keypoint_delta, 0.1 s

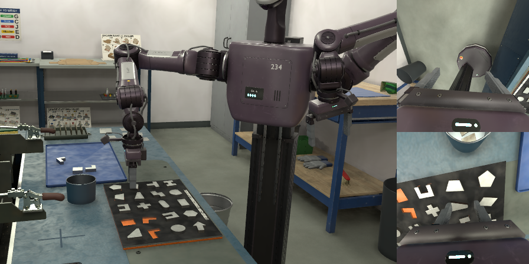R -195 557 1423, 0 100 0, -21 0 98, 53. L 401 340 1297, 17 96 20, -92 23 -32, 110. Base. Camera 621, 1 26 97, 100 -4 0

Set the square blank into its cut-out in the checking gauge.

R462500537499500505500500495 L500500500 B500500500
